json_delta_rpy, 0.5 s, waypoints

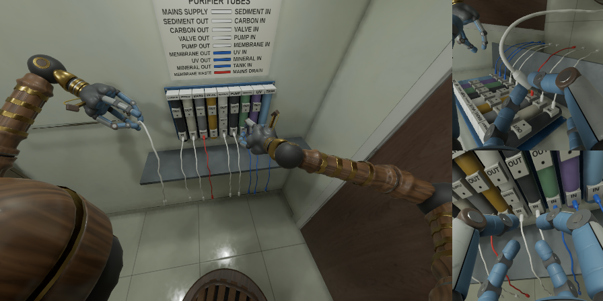R 691 67 1156, 78 51 -36, -8 -49 -87, 40, tips 0 -30 179, 30 0 179, 0 30 179, -30 0 179. L 506 490 1256, 12 -76 -64, -90 19 -40, 7, tips 0 14 178, 115 0 177, 0 -13 177, -116 0 177. Base. Head 15 44. Camera 114 25 1586, 69 19 -70, 26 -97 0

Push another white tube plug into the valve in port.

{"right": {"position": {"x": -7.6, "y": 1.5, "z": 3.6}, "rotation": {"roll": 0.1, "pitch": 0.1, "yaw": 0.1}, "thumb": {"thumb_x": 0.0, "thumb_y": -0.7, "thumb_z": 0.1}, "index": {"index_x": 0.1, "index_y": -0.1, "index_z": 0.0}, "middle": {"middle_x": -0.8, "middle_y": 0.5, "middle_z": 0.2}, "ring": {"ring_x": 0.1, "ring_y": -0.1, "ring_z": 0.0}}, "left": {"position": {"x": 30.1, "y": -124.9, "z": -20.4}, "rotation": {"roll": -15.1, "pitch": -25.0, "yaw": -0.3}, "grip": 0.00, "thumb": {"thumb_x": 0.0, "thumb_y": -18.0, "thumb_z": -11.2}, "middle": {"middle_x": -0.2, "middle_y": 25.9, "middle_z": -17.7}, "ring": {"ring_x": 0.1, "ring_y": 0.0, "ring_z": 0.0}}, "base": {"forward": 0.1, "left": 0.0, "turn_left": 0.0}, "head": {"pan": -0.1, "tilt": 0.0}}
